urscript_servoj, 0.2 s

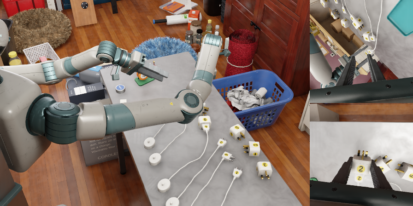R joints 71 42 -52 60 73 -100 -116, 737 -444 76, 4 15 -99, -79 -61 -12, 49. L joints 62 -7 -61 98 36 -69 86, 604 -321 200, 43 -73 -52, 19 64 -74, 35. Torso joints 640. Camera -546 -887 1151, 67 36 -65, 45 -89 -2
servoj([1.2446, 0.7393, -0.9048, 1.0514, 1.2748, -1.7488, -2.0287]) # right
rq_move(157) # right
servoj([1.0817, -0.1140, -1.0624, 1.7046, 0.6204, -1.2106, 1.5082]) # left
rq_move(186) # left
set_torso([0.640])

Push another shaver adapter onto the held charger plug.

servoj([1.2676, 0.6568, -0.9957, 0.9494, 1.1533, -1.7215, -2.1120]) # right
rq_move(181) # right
servoj([1.0826, -0.1149, -1.0628, 1.7035, 0.6214, -1.2113, 1.5077]) # left
